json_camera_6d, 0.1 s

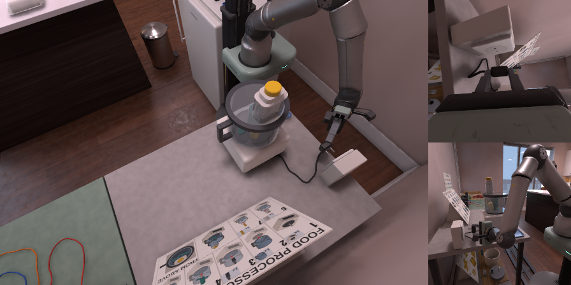R 397 0 729, -50 83 -23, -28 -41 -87, 39. Base. Camera 747, -6 -48 -87
{"arm": {"position": [0.397, 0.000, 0.729], "rotation": [0.820, 0.371, -0.437, -0.277, -0.411, -0.869], "gripper": 0.039}, "base": [0.000, 0.000, 0.000]}

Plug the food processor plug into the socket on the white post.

{"arm": {"position": [0.400, 0.007, 0.729], "rotation": [0.847, 0.404, -0.345, -0.136, -0.463, -0.876], "gripper": 0.029}, "base": [0.000, 0.000, 0.000]}
